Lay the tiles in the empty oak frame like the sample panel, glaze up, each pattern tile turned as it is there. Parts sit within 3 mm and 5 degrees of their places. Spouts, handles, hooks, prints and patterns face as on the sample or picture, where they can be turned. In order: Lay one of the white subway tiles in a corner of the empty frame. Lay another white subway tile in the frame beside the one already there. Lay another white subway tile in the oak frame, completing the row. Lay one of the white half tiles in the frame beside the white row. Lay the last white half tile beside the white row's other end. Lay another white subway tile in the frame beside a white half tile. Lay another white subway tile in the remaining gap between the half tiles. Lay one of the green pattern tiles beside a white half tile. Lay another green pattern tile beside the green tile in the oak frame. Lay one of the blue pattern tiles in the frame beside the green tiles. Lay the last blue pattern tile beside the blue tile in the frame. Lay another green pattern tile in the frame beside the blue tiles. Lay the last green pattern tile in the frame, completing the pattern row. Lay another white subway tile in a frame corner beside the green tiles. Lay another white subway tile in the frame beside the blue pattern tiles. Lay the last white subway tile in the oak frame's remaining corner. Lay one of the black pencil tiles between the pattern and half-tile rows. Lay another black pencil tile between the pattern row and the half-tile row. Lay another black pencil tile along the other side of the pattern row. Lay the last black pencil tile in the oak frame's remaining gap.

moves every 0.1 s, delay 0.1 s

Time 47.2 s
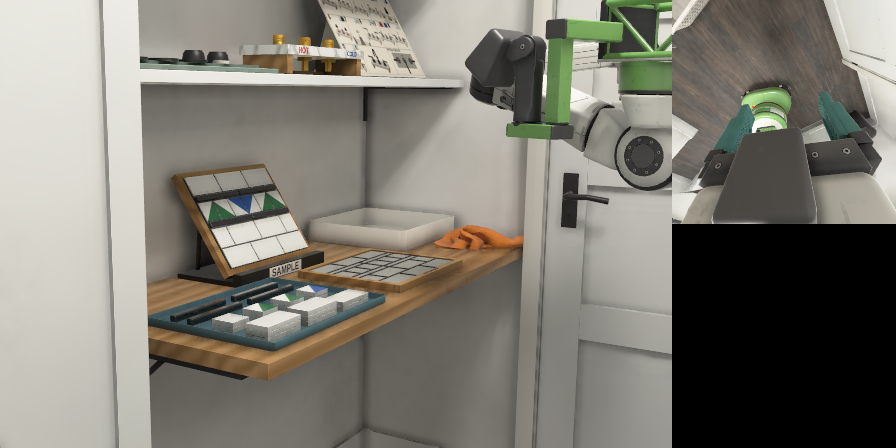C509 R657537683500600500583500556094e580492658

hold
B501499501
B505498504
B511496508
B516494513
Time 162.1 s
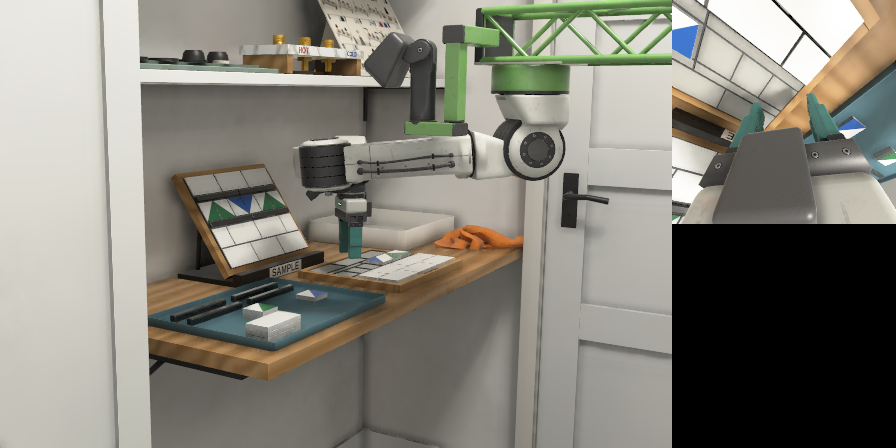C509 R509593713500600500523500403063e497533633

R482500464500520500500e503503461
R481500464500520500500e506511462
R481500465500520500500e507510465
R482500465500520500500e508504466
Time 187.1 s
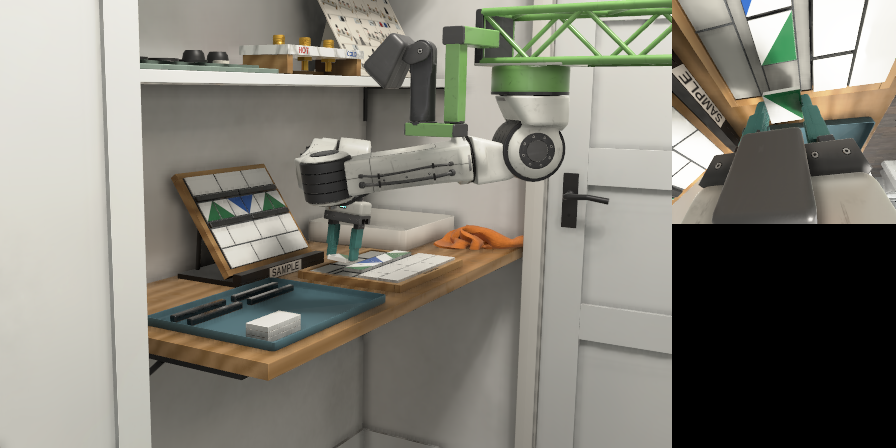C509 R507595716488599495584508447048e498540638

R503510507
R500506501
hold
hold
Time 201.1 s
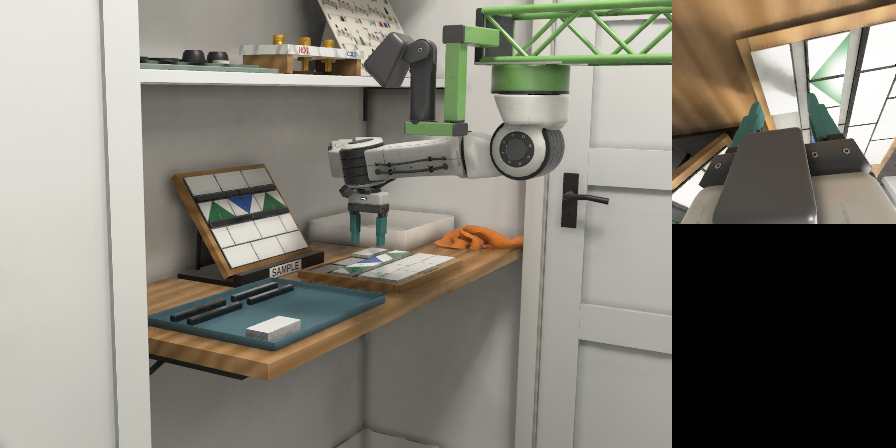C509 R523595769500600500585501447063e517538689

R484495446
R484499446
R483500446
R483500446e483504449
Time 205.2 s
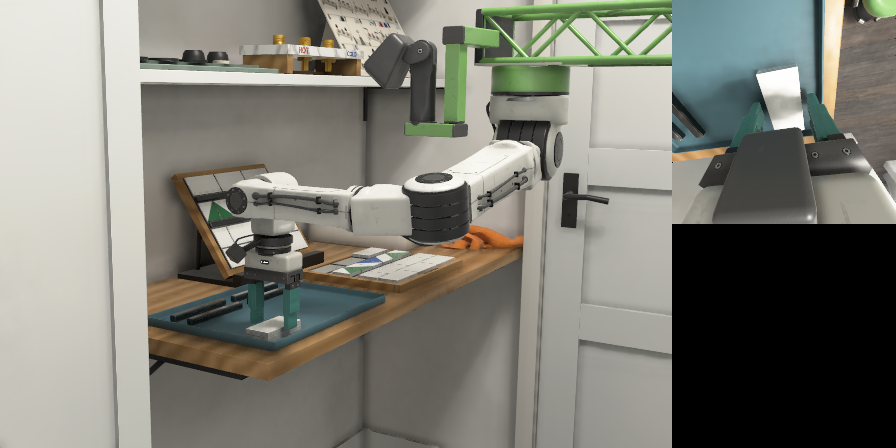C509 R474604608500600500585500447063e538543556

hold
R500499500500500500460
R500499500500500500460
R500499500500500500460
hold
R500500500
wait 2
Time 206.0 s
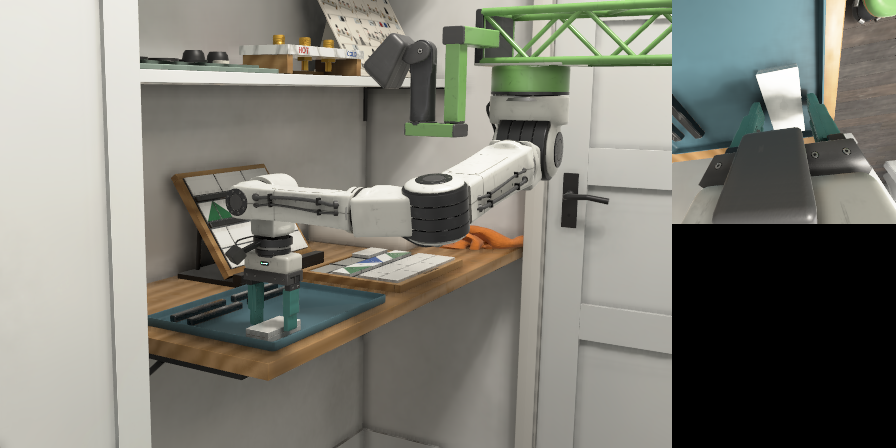C509 R474604608500600500585500447063e538543556

hold
R500500500500500500460
R500500500500500500490
R500499500500500500490
R500493500500500500490
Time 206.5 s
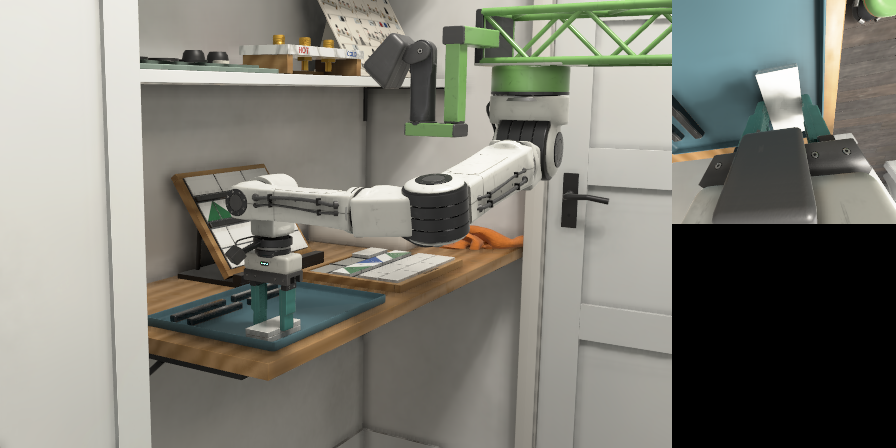C509 R473604608500600500585500447048e538543556

R501487502
R504479513
R507476526499500500500e488486506
R510480540e480488513
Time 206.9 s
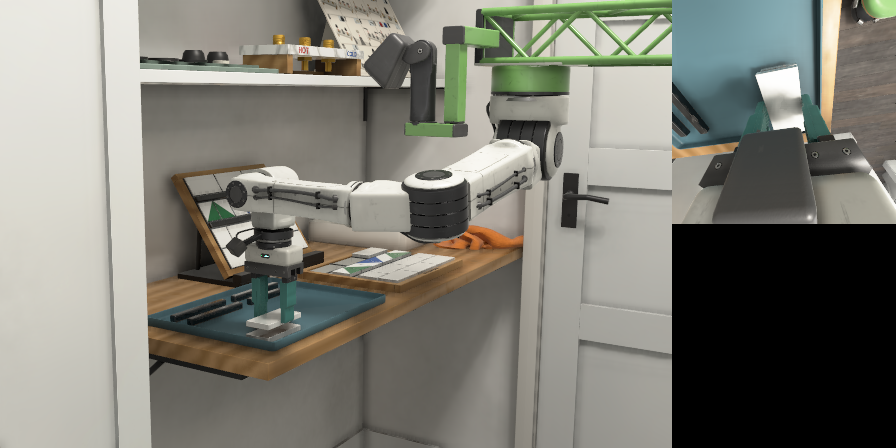C509 R474599609500600500585500447048e537541556

R512488548499500499500e476495518
R514495553e473500523
R514498554499500499500e472500525
R514500554e471501529
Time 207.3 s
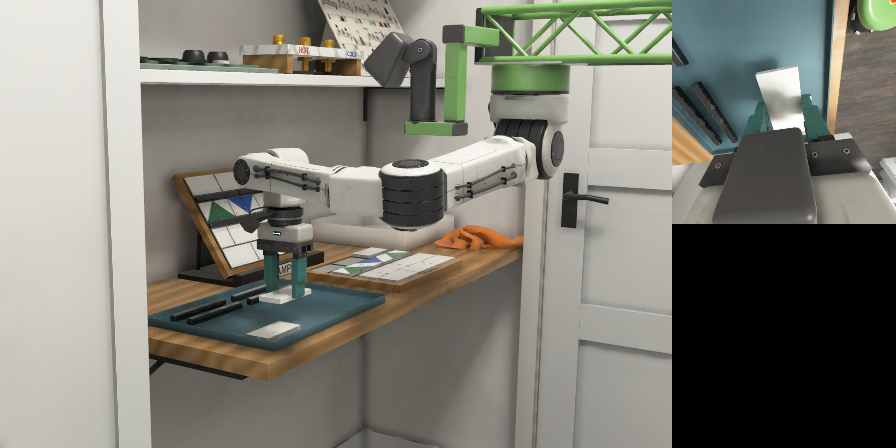C509 R479594628500600499585499447048e528538563

R514500554e472502531
R514499553500500499500e472502535
R514499553499500499500e472502538
R514499554e473502541
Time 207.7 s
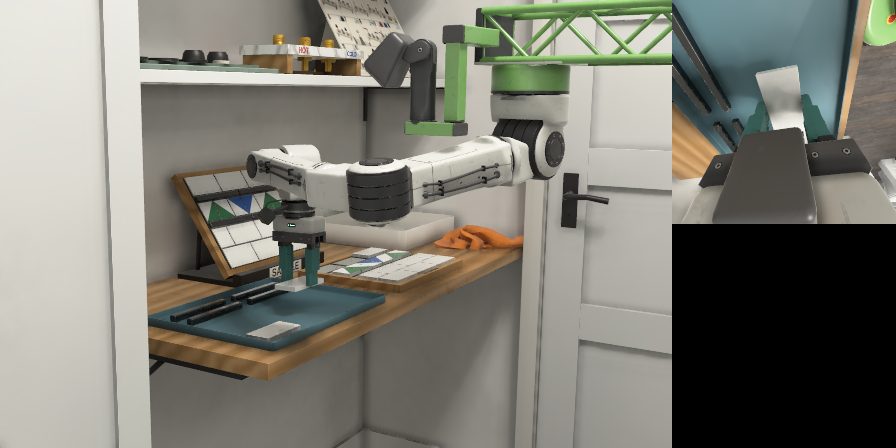C509 R485594650501600498585498447048e516539576

R514499554e475501544
R514500554500500500500
R514500553
R514499553499500499500
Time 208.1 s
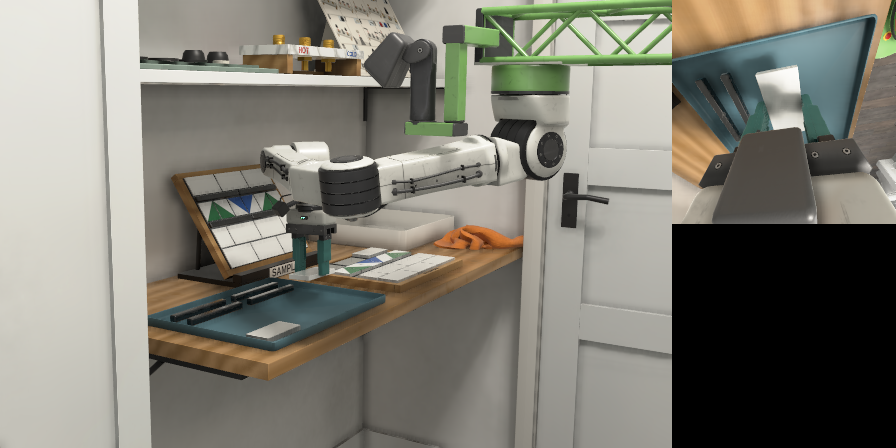C509 R490594673502600496585496447048e506539594

R513499553e484498553
R514500554
R514499554500500500500
R514499554
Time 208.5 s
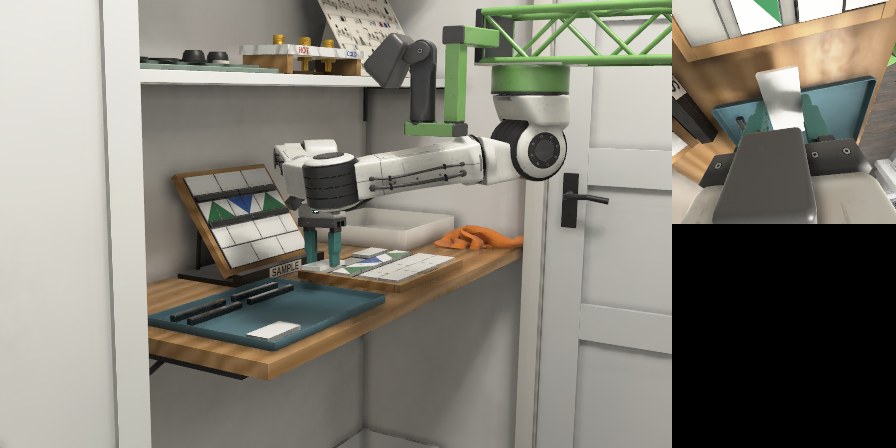C509 R497594698503600495585495447048e498540621

R513500553499500500500e498498556
R513500553e501497556
R514499554500500500500e504496555
R514499554500500499500e507495553
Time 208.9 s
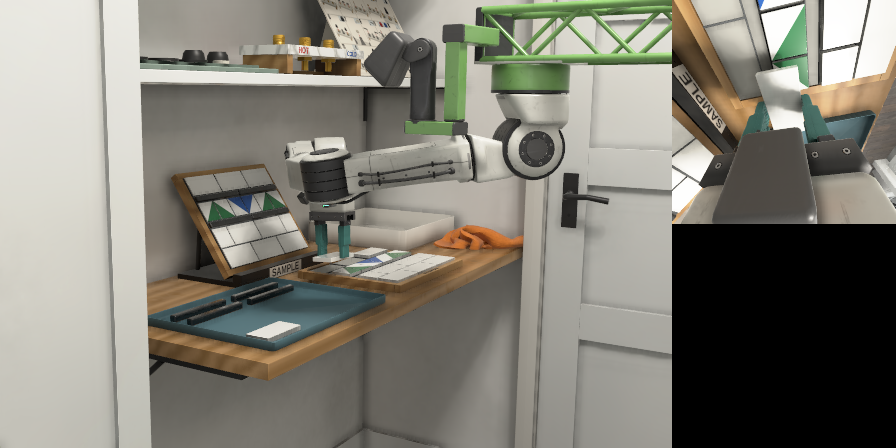C509 R502594717503600493585494447048e498539639

R514499553
R513500552
R513502549500500500500
R511504542
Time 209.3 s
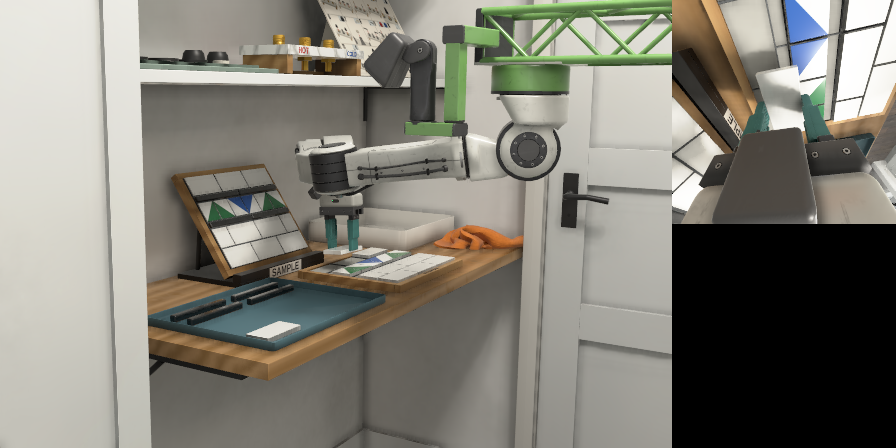C509 R507594740505600493585492447048e502538661

R508507532
R504509518500500500500
R502509507
R500505501
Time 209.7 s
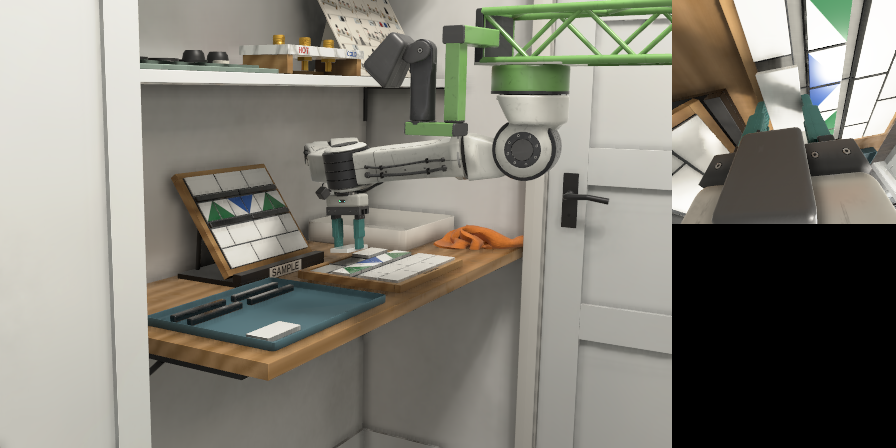C509 R511597753505600492585492447048e508539675

hold
R500500500
hold
hold
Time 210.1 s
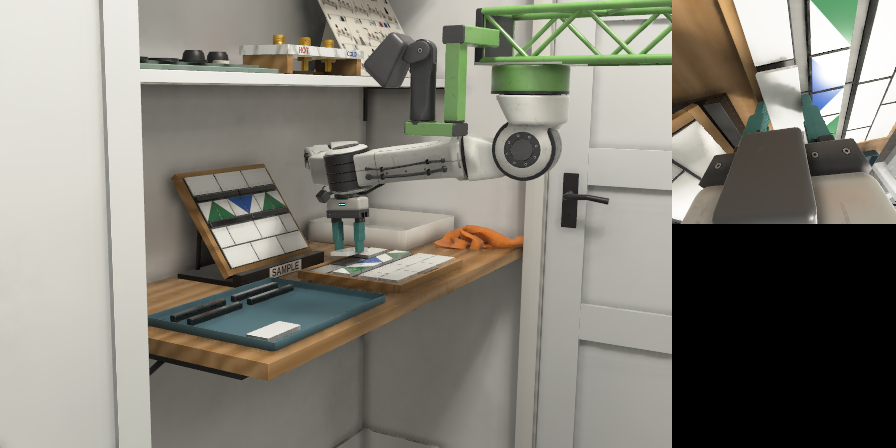C509 R511598754505600492585492447048e509539676

R500504499
R500509499
R499510499
R499506500
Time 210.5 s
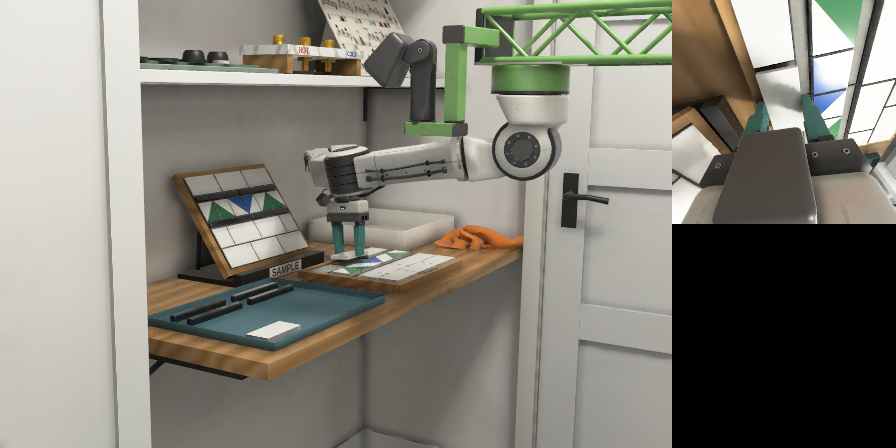C509 R511601754505600492585492447048e509541675

R500503502
R501501504e502498504
R500501504502500502500e499496498
R500502502505500503500
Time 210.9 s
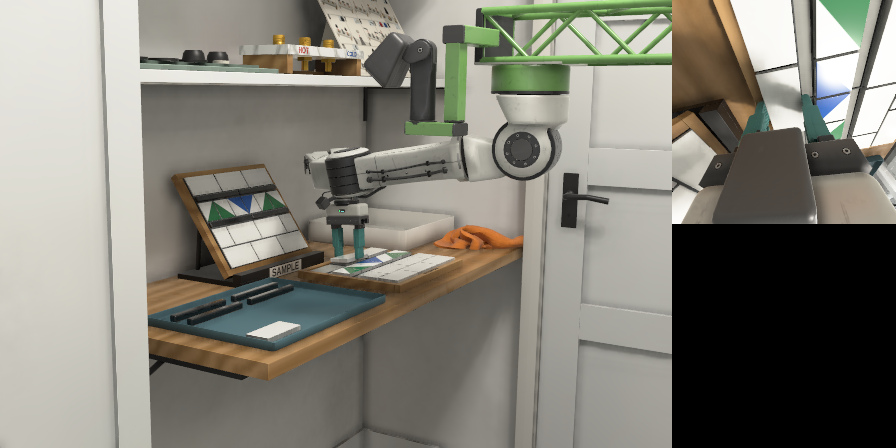C509 R511602754505600492584491447048e510541676

R500503501506500504500
R500503500506500503500
hold
hold
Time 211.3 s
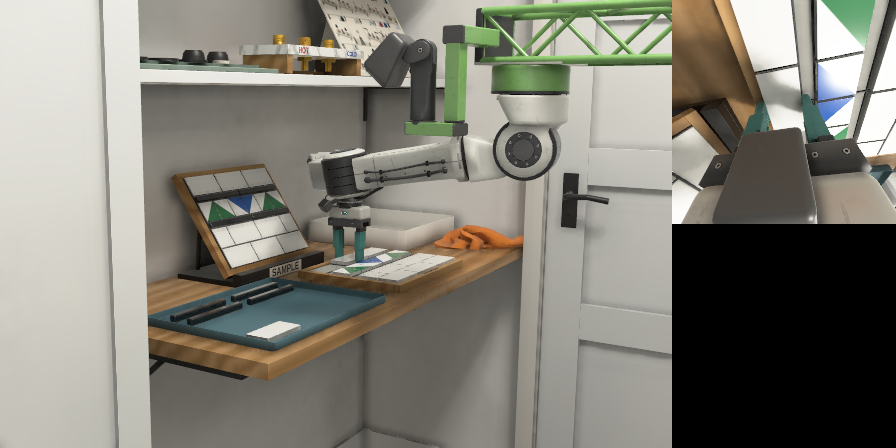C509 R511603754501600500585499447048e508541672

hold
R500500501500500500510
R500500501500500501507
hold
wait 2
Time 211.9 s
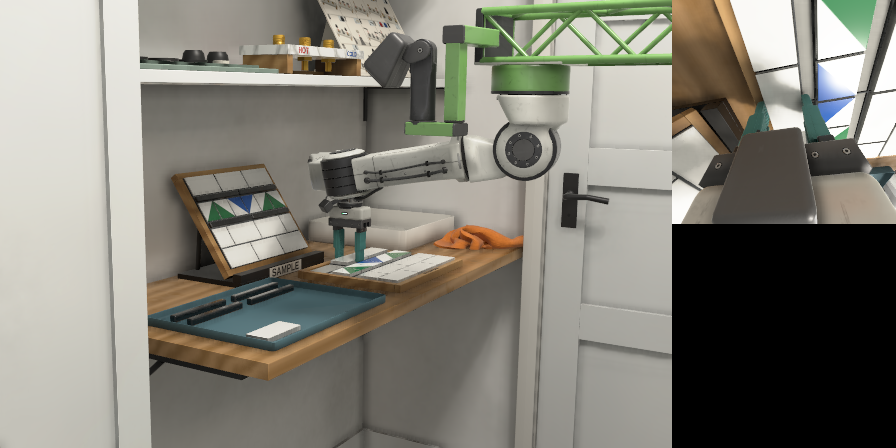C509 R511603754500600500585500447049e507542672

hold
R500497499
R500491499
R498483492500500500508
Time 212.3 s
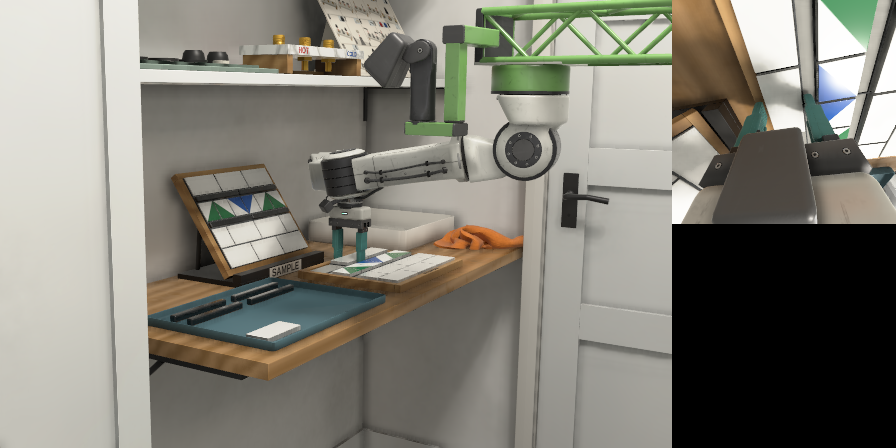C509 R511603754500600500585500447055e507541672

R495477480
R491478466
R489486455e483494455
R487493448
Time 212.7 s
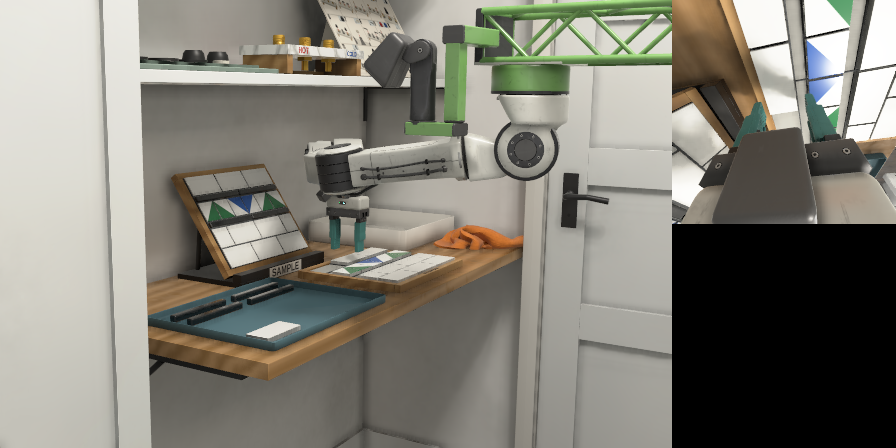C509 R509595747499600500585501447062e504539664

R486497446
R486499446
R487500446e495503446
R487500445e498500446
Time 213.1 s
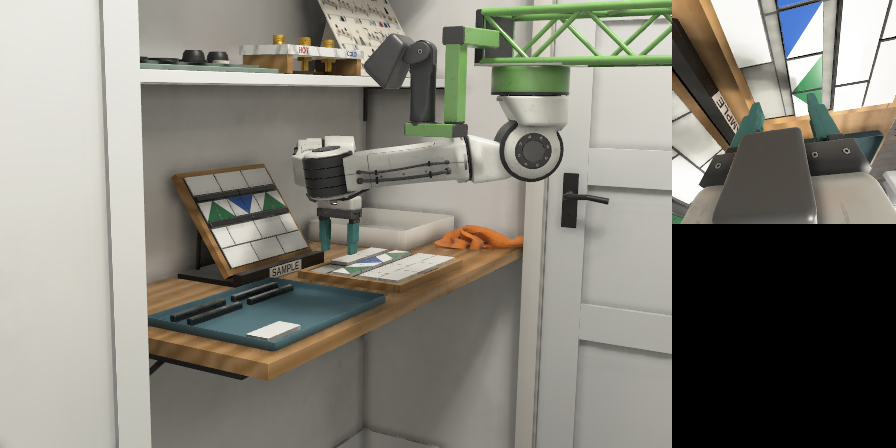C509 R503594725499600500585501447063e498539643

R487500446e501499446
R487500446e504500447
R486500446e508502446
R486500446e511502447
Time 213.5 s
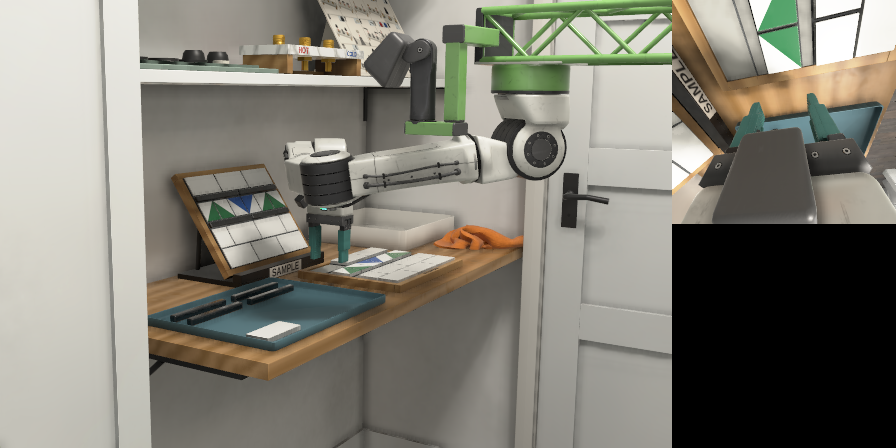C509 R497594700499600500585501447063e499539614

R486500446e514500448
R487500446e516498450
R487499446e519497451
R487499446e521497455
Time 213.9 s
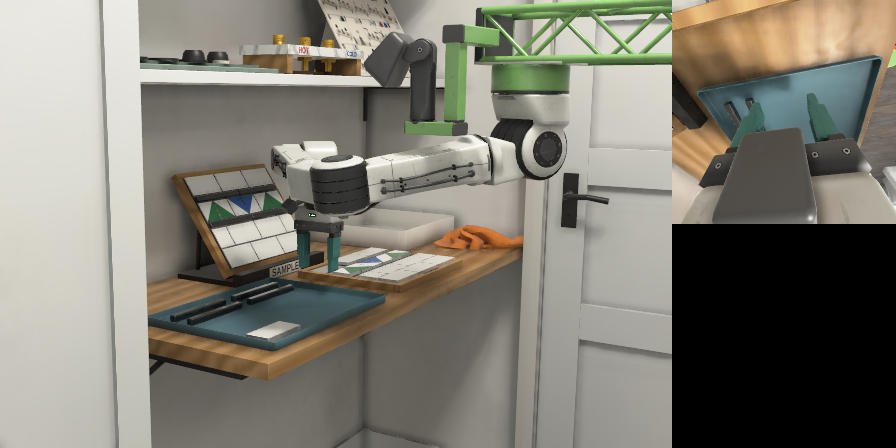C509 R492594680499600500585501447063e504539598

R486499446
R486500446
R487500446
R487500446e527497465
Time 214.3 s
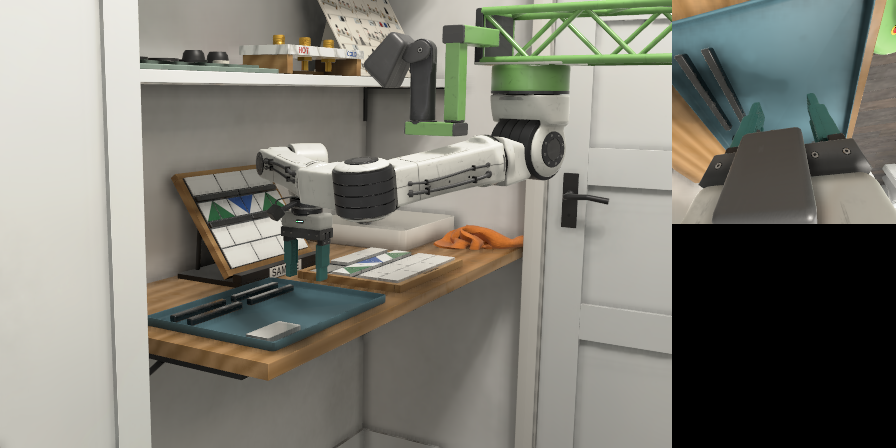C509 R486594657500600500585500447063e514539580

R486500446e527496468
R486499446e527496471
R487499446e527495473
R487501447
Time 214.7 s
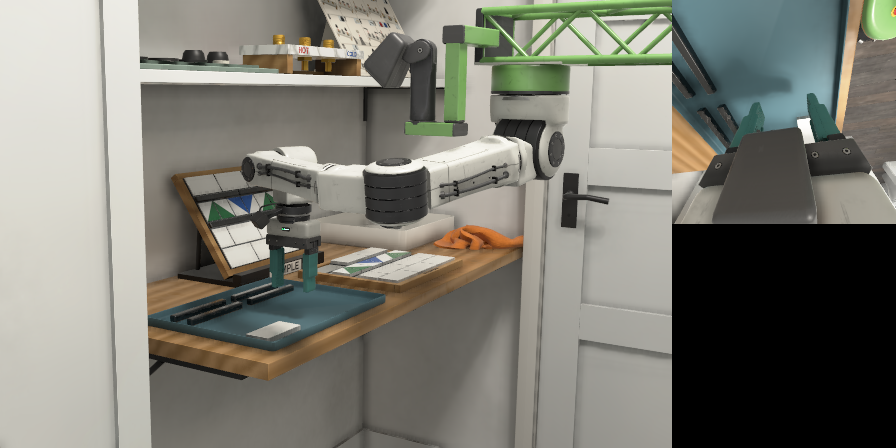C509 R481594635500600500585500447063e525538566

R487504448
R488507454
R491510463
R494512476
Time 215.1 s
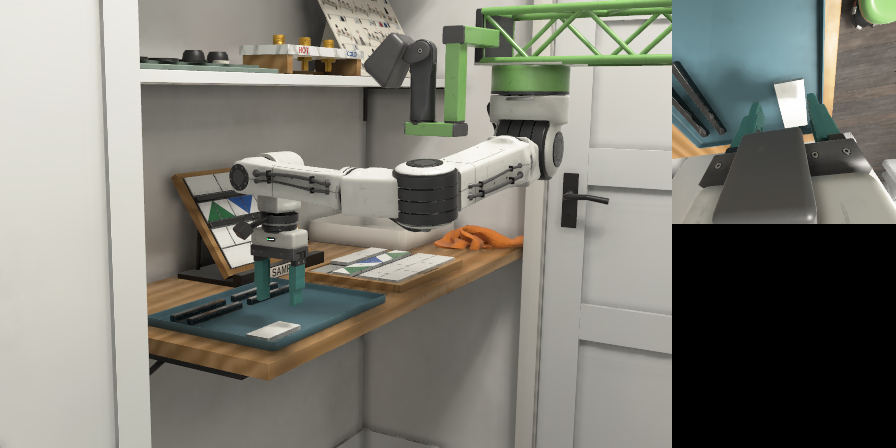C509 R475595614500600500585500447063e535538557

R497512489
R499509498
hold
hold
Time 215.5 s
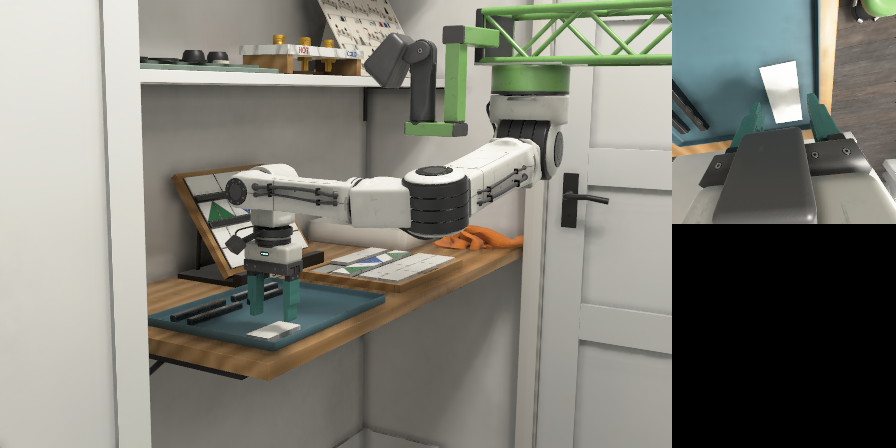C509 R474600608500600500585500447063e538540556

hold
R500505500e500499500
R500511500
R501513500
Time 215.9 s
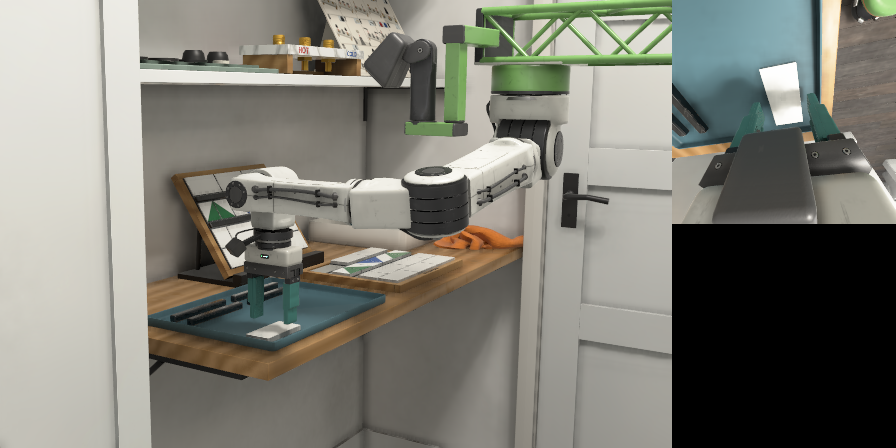C509 R473602608500600500585500447063e538541556

R501512501
R500509500
R500506500
R500502500
